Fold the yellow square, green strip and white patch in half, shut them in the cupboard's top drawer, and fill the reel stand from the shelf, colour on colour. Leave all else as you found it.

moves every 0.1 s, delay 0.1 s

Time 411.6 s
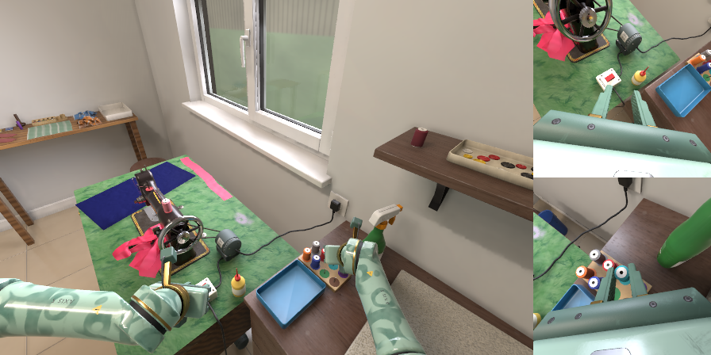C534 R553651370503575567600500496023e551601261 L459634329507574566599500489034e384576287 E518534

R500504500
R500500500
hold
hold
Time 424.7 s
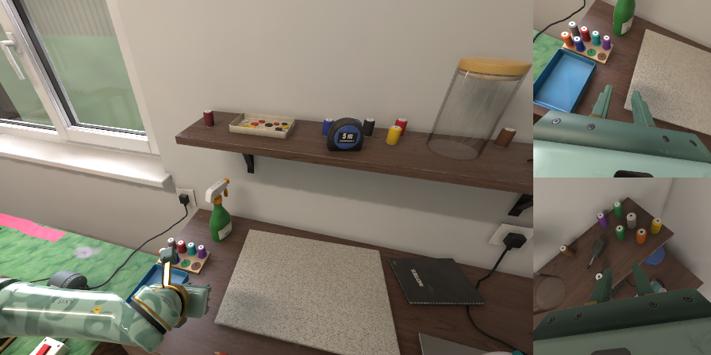C534 R641537326548575546569500428037e617554256 L459634329507574566599500489034e384577287 E518534

R527507523500502499500
R525510522500502499500
R522512518
R517514515501501498500
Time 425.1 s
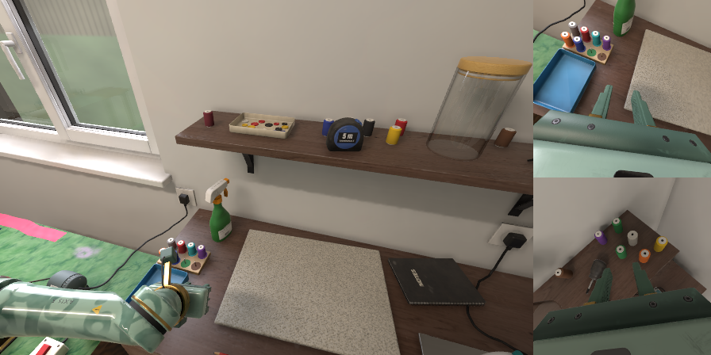C534 R653540335549575544566500425037e609551265 L459634329507574566599500489034e384576287 E518534

R511512510
R505509505501500499500
R502505502
hold
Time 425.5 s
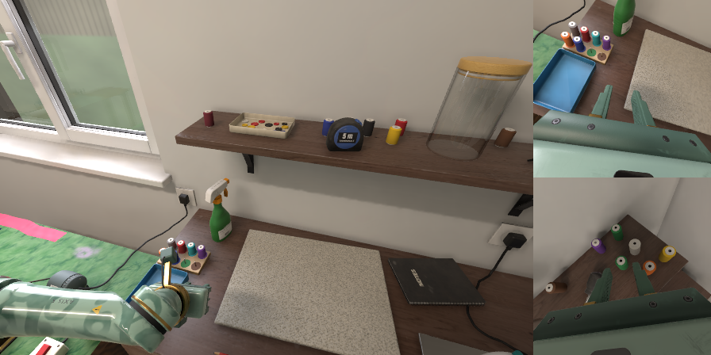C534 R658545340550575544566500425037e606552267 L459634329507574566599500489034e384576287 E518534

hold
hold
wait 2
R499499498
hold
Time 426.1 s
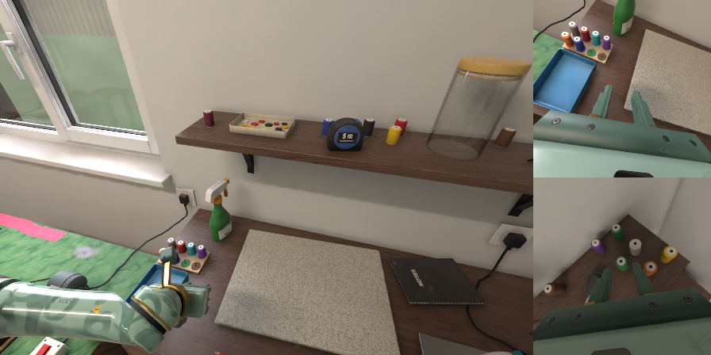C534 R658545340550574544566500425037e606552267 L459634329507574566599500489034e384576287 E518534

R500499499
hold
hold
R501502501
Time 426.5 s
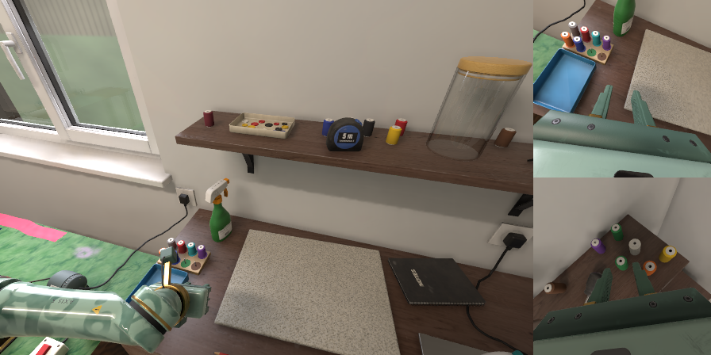C534 R658545340550574544566500425037e606553267 L459634329507574566599500489034e384576287 E518534

R503505503
R504507504
R505507505e493502504
R505508505
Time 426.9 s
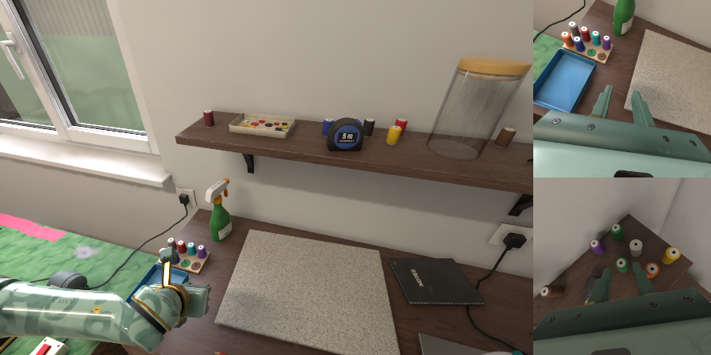C534 R660548342550574544566500425037e606553268 L459634329507574566599500489034e384576287 E518534

R505509505
R506508505
R506508505
R504507504
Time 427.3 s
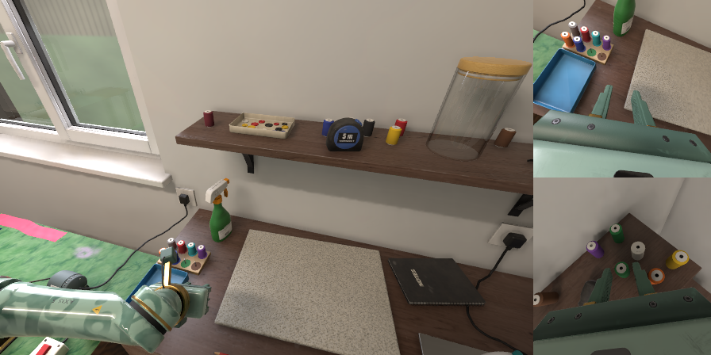C534 R662552344550575544566500425037e603553269 L459634329507574566599500489034e384577287 E518534

R503505503
hold
R501500500
hold
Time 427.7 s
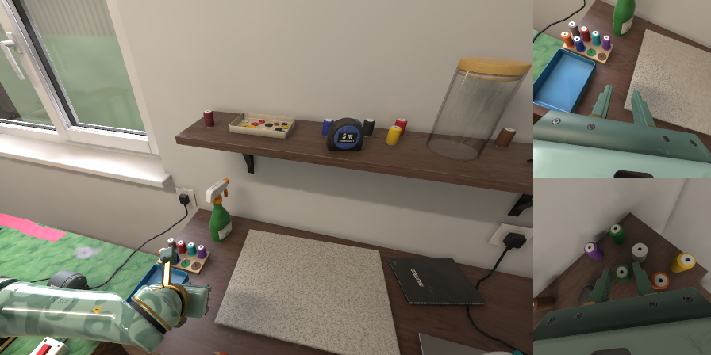C534 R664554345550574544566500425037e603552270 L459634329507574566599500489034e384577287 E518534

hold
R500500499500500500493
hold
R500499499500500500493
hold
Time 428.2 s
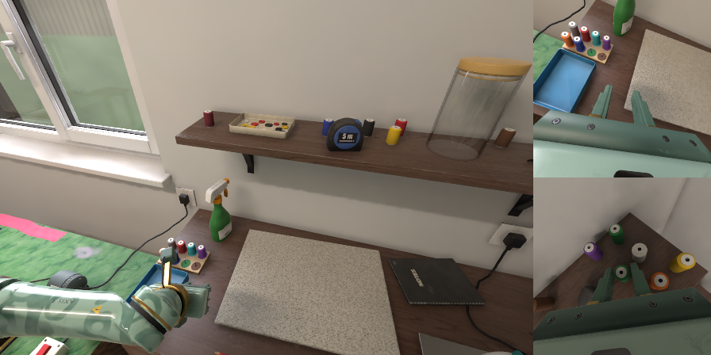C534 R664554345550574544566500425030e603552270 L459634329507574566599500489034e384577287 E518534

R500499500500500500493
hold
hold
R499500499500500500504
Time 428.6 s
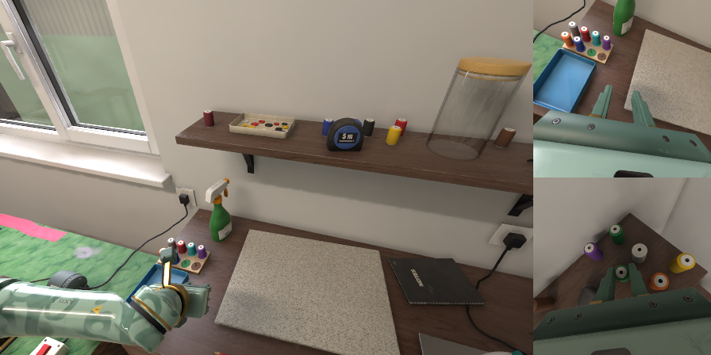C534 R664554345550574544566500425024e603552270 L459634329507574566599500489034e384577287 E518534

hold
hold
hold
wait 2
R500496500
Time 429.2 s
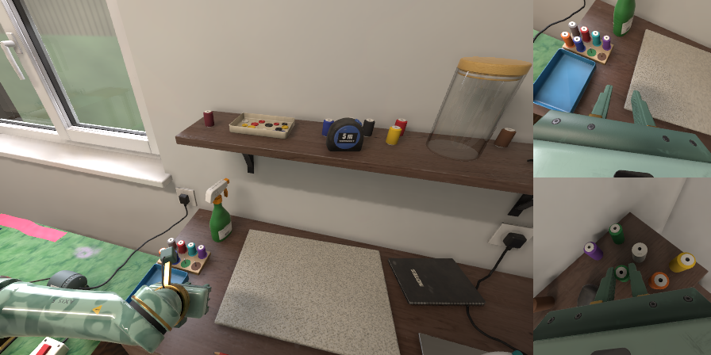C534 R663554345550575544566500425024e603552270 L459634329507574566599500489034e384577287 E518534

R500491500
R500485499
R500479499
R498476498
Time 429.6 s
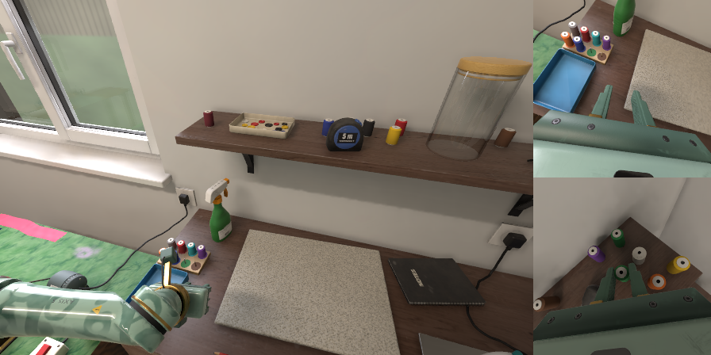C534 R664549345550574544566500425024e603549270 L459634329507574566599500489034e384577287 E518534

R496476495
R491481491
R486488486
R483494482500499500500
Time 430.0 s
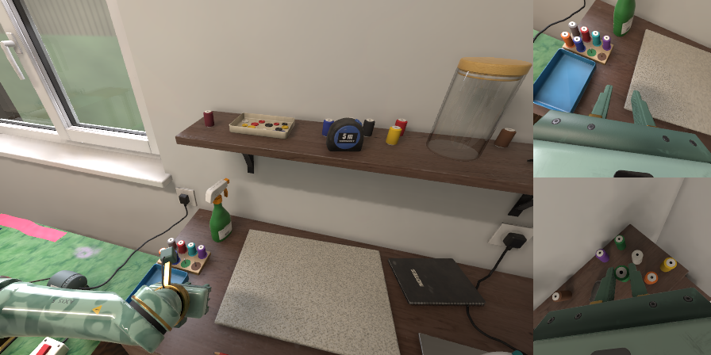C534 R661540343551574544566500425024e603544270 L459634329507574566599500489034e384577287 E518534

R480498479e513521488
R478500478500499501500
R478501478499498501500
R478502479499497501500
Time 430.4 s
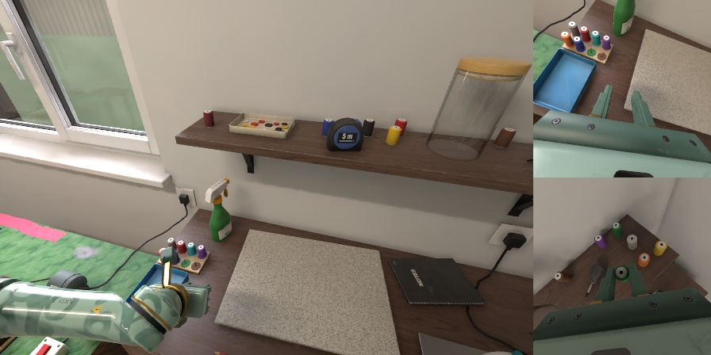C534 R652539334550573546567500426024e608554266 L459634329507574566599500489034e384576287 E518534

R477503480499497501500
R476506481499496501500
R476508481499495501500
R476508481499494501500
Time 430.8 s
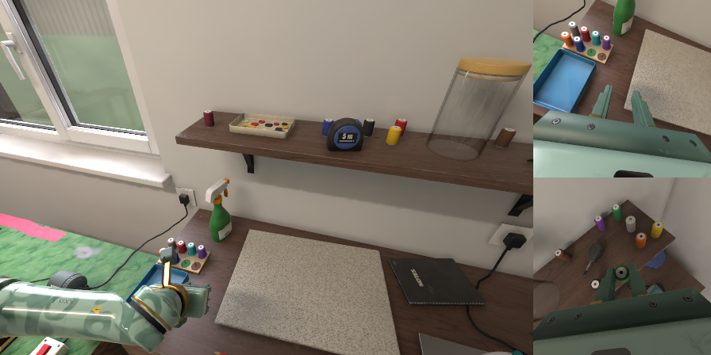C534 R642541325548574548571500429024e614559259 L459634329507574566599500489034e384576287 E518534

R476508482499494501500
R477509482499495501500
R477509482500495501500
R476510483500494501500
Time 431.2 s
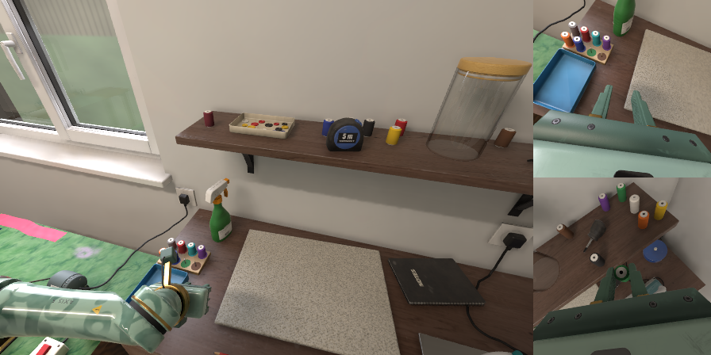C534 R632544318544574551576500435024e619562250 L459634329507574566599500489034e384576287 E518534

R476512485499494501500
R477515489499494501500
R477518493499494501500
R477520495499493501500
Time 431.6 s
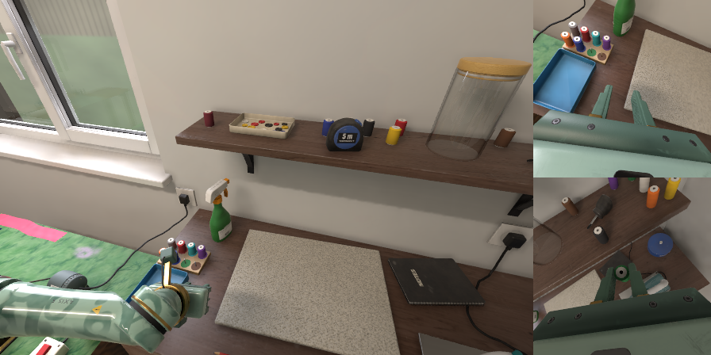C534 R622550312539574555581500442024e622566243 L459634329507574566599500489034e384576287 E518534

R478521496500493500500
R478521497500493500500
R478521497500494500500
R478521497500494500500
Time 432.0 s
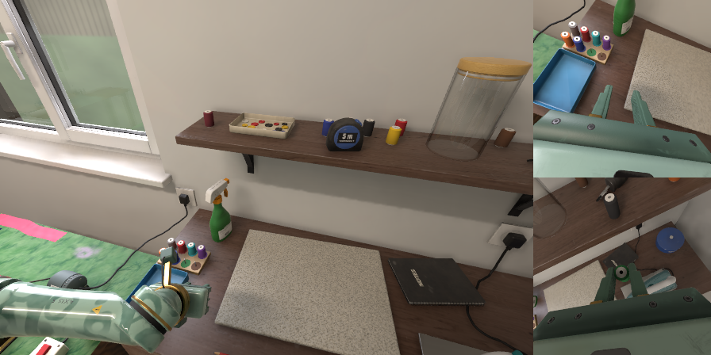C534 R612559311533574559587500451024e620574242 L459634329507574566599500489034e384577287 E518534

R478521497499494500500
R478522497499493501500
R478522497500493501500
R478521497500494500500
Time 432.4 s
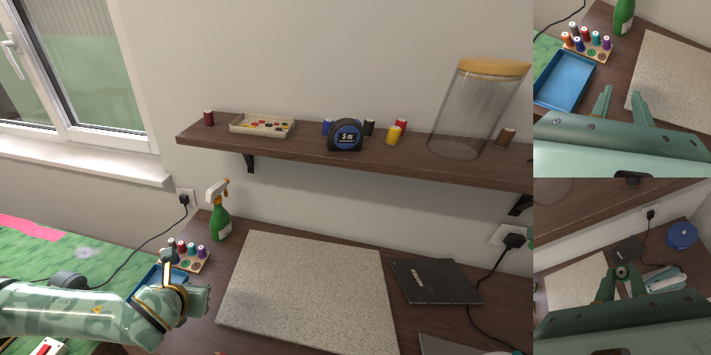C534 R603569310527574561591500459024e615584240 L459634329507574566599500489034e384576287 E518534

R478520498500494500500
R478520502500494500500e484519497
R479520506500495500500
R480520510500496500500
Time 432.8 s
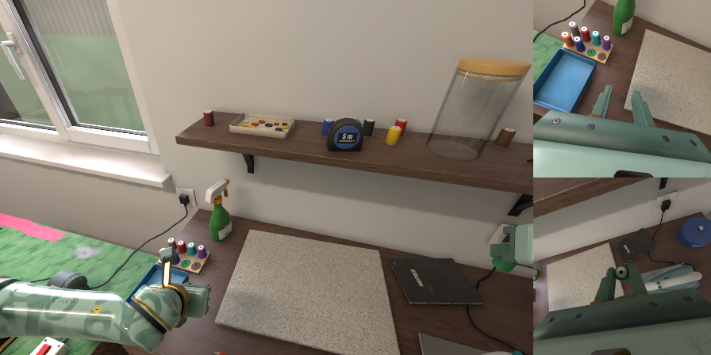C534 R593578310522574563595500467024e608593239 L459634329507574566599500489034e384577287 E518534

R480519513500497500500
R480518514500497500500
R481518514500497500500
R481519513501497500500
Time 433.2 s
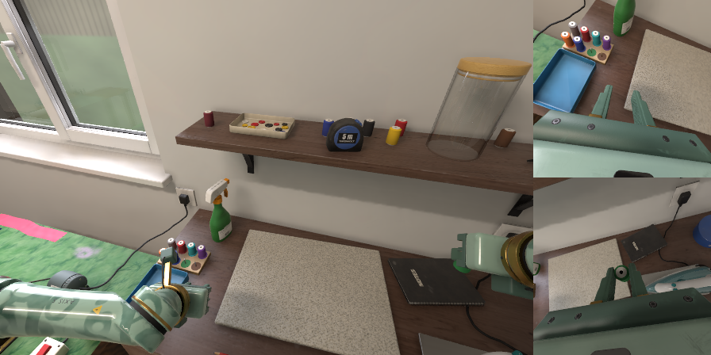C534 R585586316519575564596500472024e598601240 L459634329507574566599500489034e384577287 E518534

R480518513501497500500
R480518513500496500500
R480518514500496500500
R480518514501497500500
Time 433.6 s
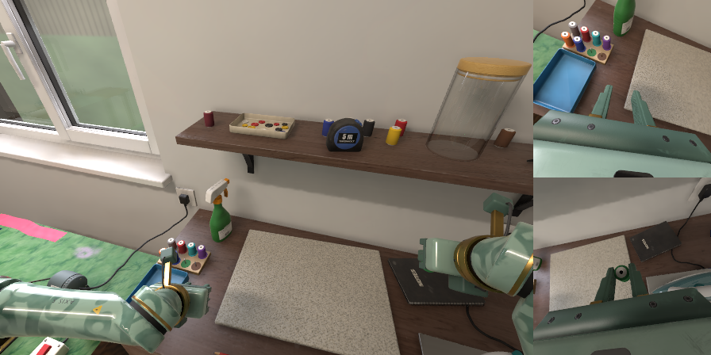C534 R576595322515575565597500477024e587607241 L459634329507574566599500489034e384577287 E518534

R481518513501497500500
R481518513501497500500e480508499
R480519513500497500500
R480518513500497500500
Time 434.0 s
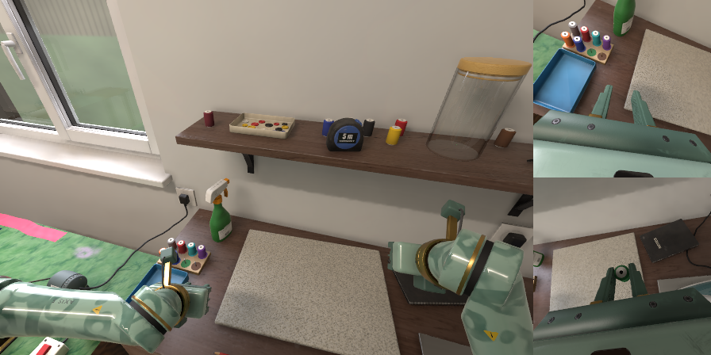C534 R568603329513574566598500481024e576611241 L459634329507574566599500489034e384576287 E518534

R480518513500497500500
R481518513501497500500
R481518513501497501500
R481519514500497501500
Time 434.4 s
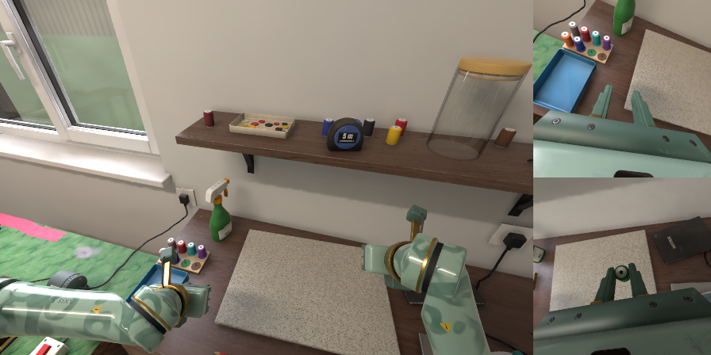C534 R560611335510574566599500486024e567613241 L459634329507574566599500489034e384576287 E518534

R481519514500497500500
R480518513501496500500
R481517513501497500500
R483516511500497500500
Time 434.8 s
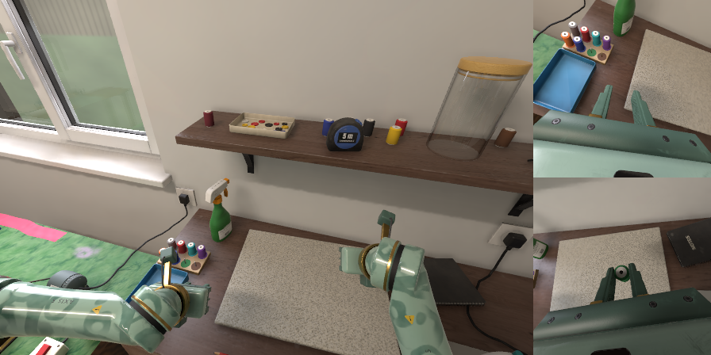C534 R551619341506574567600500491024e559614242 L459634329507574566599500489034e384576287 E518534

R485514510
R490510507501498500500
R495505504
R498502501
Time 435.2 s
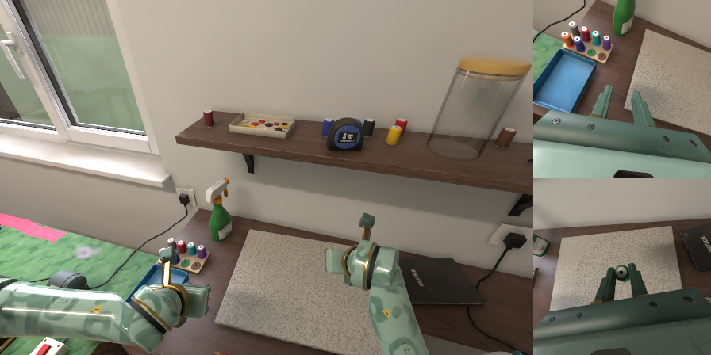C534 R546625345504574567600500494024e555613243 L459634329507574566599500489034e384576287 E518534

hold
hold
B500501503
B501503512
B502506525
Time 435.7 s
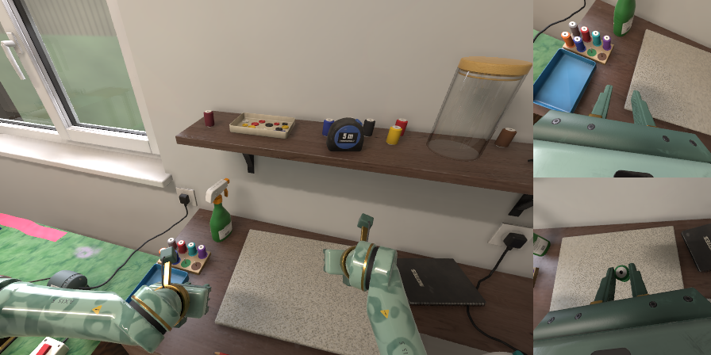C534 R545625346504574567600500494024e554613243 L459634329507574566599500489034e384576287 E518534

B502510538
B503513549
B503516559
B503518567
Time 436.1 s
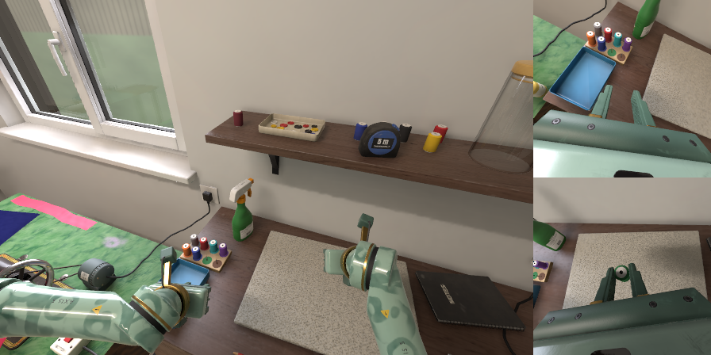C534 R545625346504574567600500494024e554613243 L459634329507574566599500489034e384577287 E518534

B504519571
B504520575
B504520575
B503519572
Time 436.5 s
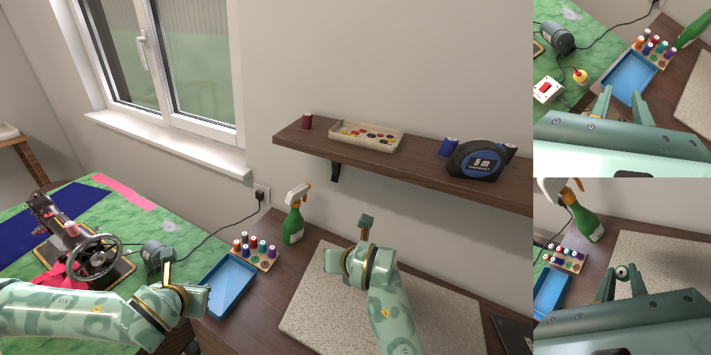C534 R545625345504574567600500494024e554613243 L459634329507574566599500489034e384576287 E518534

B503517567
B503515559
B503514550
B503511539
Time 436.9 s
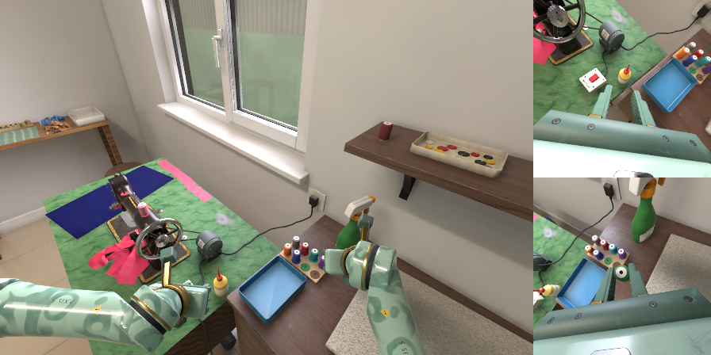C534 R545625346504574567600500494024e554613243 L459634329508574566599500489034e384576287 E518534

B502507527
B501503513
hold
hold
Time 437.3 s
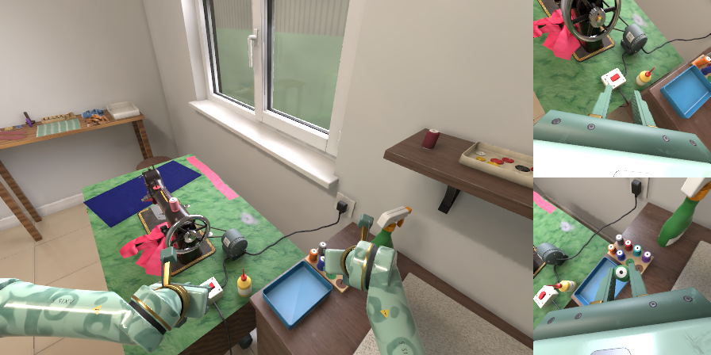C534 R545625345504574567600500494024e554613243 L459634329508574566599500488034e384576287 E518534

hold
hold
R502507503
R504515507
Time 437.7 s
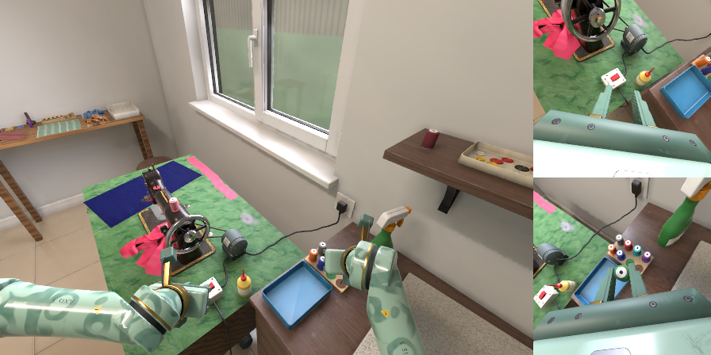C534 R545625345504574567600500494024e554613243 L459634329507574566599500489034e384576287 E518534

R505520509500501500500
R505523510
R505524508500501500500
R504524505
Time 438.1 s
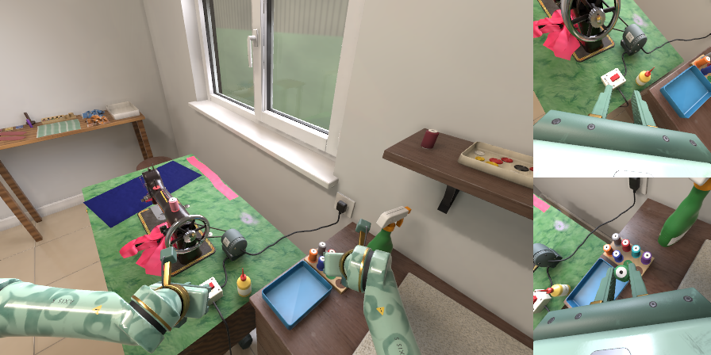C534 R547634349505574567600500493024e553613243 L459634329507574566599500489034e384576287 E518534

R502523502
R501519501
R500510500
R500503499
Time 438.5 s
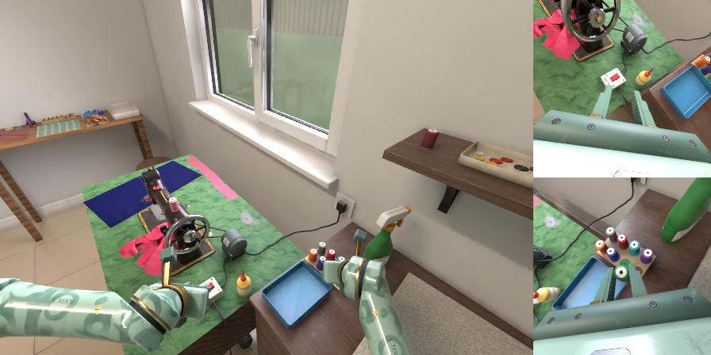C534 R548643351505574567600500493024e551613243 L459634329507574566599500489034e384576287 E518534

hold
hold
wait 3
R500499501
hold
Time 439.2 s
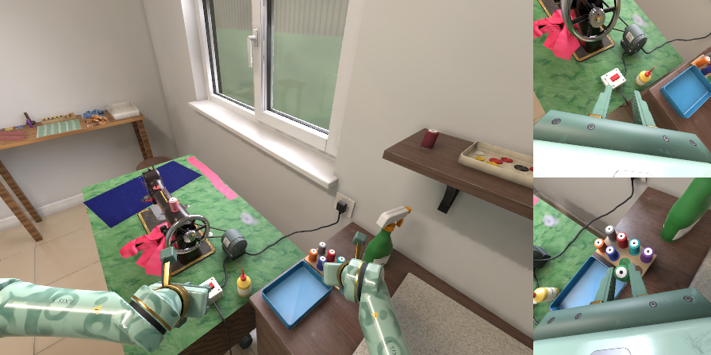C534 R548644351505574567600500493024e551613243 L459634329507574566599500489034e384576287 E518534

hold
hold
R500500502
R500500505
R501500508
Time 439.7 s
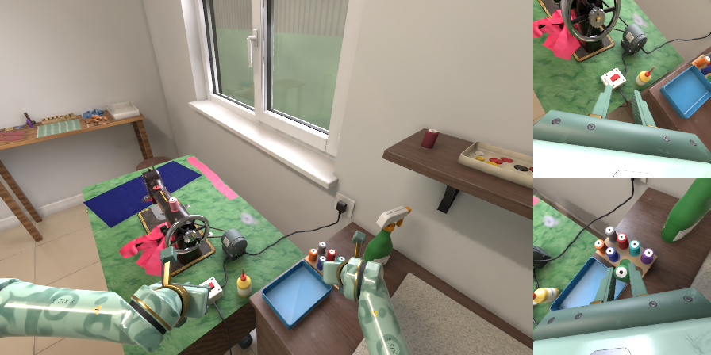C534 R548644352505574567600500493024e551613243 L459634329507574566599500489034e384576287 E518534

R502500510
R501500511
R501500511
R501499512
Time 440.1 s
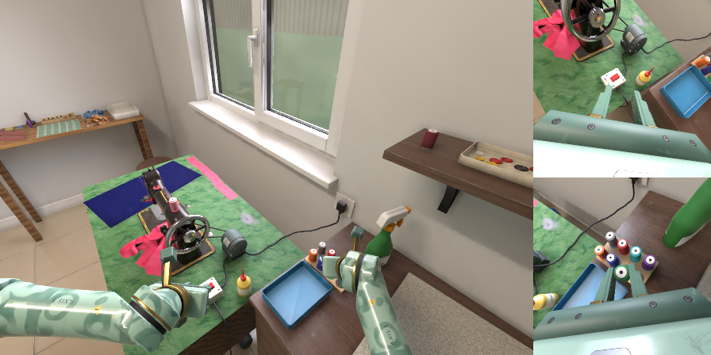C534 R549645357505574567600500493024e551611247 L459634329507574566599500489034e384576287 E518534

R501500510
R501503508
R501506505
R501508502
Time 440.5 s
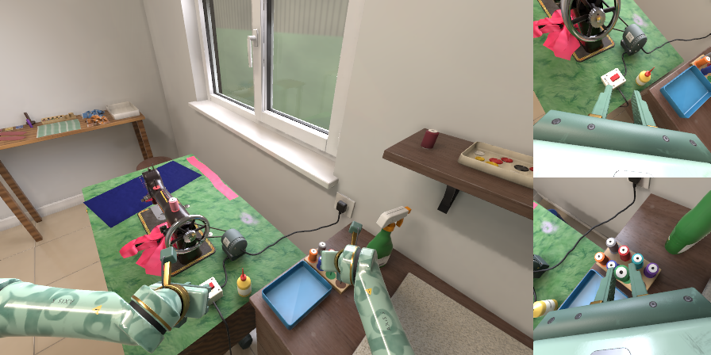C534 R549646361505574567600500493024e551608252 L459634329507574566599500489034e384576287 E518534

R500510500
R499509500
R500507499
R500503499
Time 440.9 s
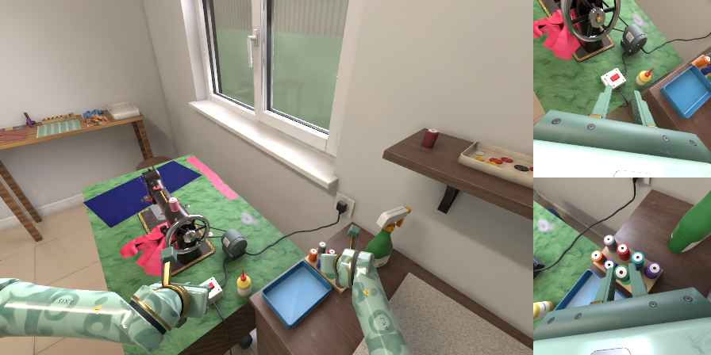C534 R549650362505574567600500493024e551608252 L459634329507574566599500489034e384576287 E518534

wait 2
R500500500
hold
R500501500
R500502500
